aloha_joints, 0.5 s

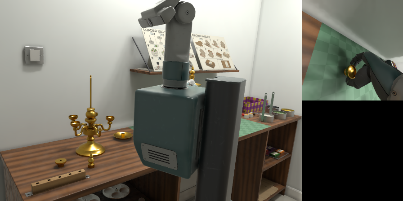R joints 87 70 -119 46 74 -42 40, 488 -746 33, -19 -16 -97, 64 -77 0, 46, tips 15 18 124, 24 78 125, 7 79 125, -10 40 65, -21 39 59. Torso joints 680. Base. Camera -235 632 534, 48 -85 -21, -86 -50 5
[1.526, 1.225, -2.074, 0.800, 1.292, -0.727, 0.704, 0.48, 0.015, 0.018, 0.124, 0.024, 0.078, 0.125, 0.007, 0.079, 0.125, -0.010, 0.040, 0.065, -0.021, 0.039, 0.059, 0.680, 0.000, 0.000, 0.000]

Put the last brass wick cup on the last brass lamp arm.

[1.525, 1.224, -2.073, 0.800, 1.292, -0.726, 0.705, 0.45, 0.015, 0.016, 0.125, 0.024, 0.073, 0.125, 0.007, 0.079, 0.125, -0.010, 0.040, 0.067, -0.021, 0.039, 0.060, 0.680, 0.000, 0.000, 0.000]
